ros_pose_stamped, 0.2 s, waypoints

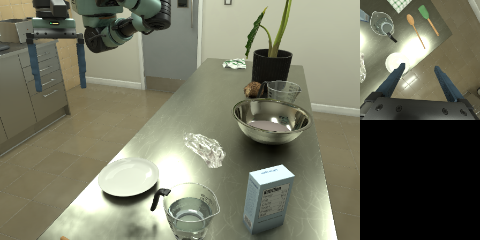R 450 -177 387, 18 -9 -98, -1 -100 9, 80. Camera 1085 -195 600, -79 39 -47, 44 90 0
pose: {position: {x: 0.4497, y: -0.1771, z: 0.3869}, orientation: {x: 0.995, y: 0.000, z: 0.089, w: 0.045}}
gripper: {position: 0.0800}

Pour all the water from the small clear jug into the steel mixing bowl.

pose: {position: {x: 0.4532, y: -0.1593, z: 0.3730}, orientation: {x: 0.994, y: 0.068, z: 0.065, w: 0.064}}
